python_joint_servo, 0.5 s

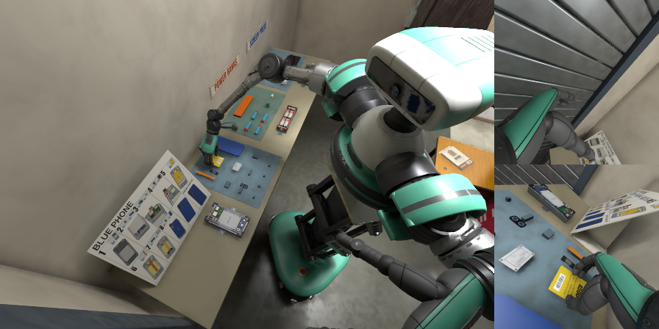R joints 81 52 -131 60 -8 38 79, 496 -358 29, 1 3 -100, 54 84 3, 42, tips 15 18 124, 23 74 125, 6 76 125, -10 43 57, -22 41 52. L joints 82 111 -22 132 96 -68 109, 332 321 686, 73 -55 -40, -61 -79 -4, 96, tips 15 12 123, 21 -106 124, 4 -106 125, -13 -107 122, -28 -104 102. Torso joints 427. Base. Camera 431 342 1000, -8 -55 -83, -98 17 -2
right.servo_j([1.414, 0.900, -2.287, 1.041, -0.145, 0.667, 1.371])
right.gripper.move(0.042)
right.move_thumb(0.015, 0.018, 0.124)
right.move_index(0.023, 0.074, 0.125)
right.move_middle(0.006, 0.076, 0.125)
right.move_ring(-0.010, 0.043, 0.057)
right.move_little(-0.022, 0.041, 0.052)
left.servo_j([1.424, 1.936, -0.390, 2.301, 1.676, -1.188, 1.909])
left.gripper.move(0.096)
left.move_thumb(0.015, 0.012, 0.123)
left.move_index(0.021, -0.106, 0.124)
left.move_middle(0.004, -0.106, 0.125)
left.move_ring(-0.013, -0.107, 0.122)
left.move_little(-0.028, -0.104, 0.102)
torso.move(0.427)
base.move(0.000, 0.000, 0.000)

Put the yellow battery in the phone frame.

right.servo_j([1.487, 1.048, -2.252, 1.378, -0.250, 0.380, 1.337])
right.gripper.move(0.027)
right.move_thumb(0.016, 0.030, 0.122)
right.move_index(0.023, 0.069, 0.124)
right.move_middle(0.006, 0.069, 0.123)
right.move_ring(-0.010, 0.043, 0.056)
right.move_little(-0.022, 0.042, 0.051)
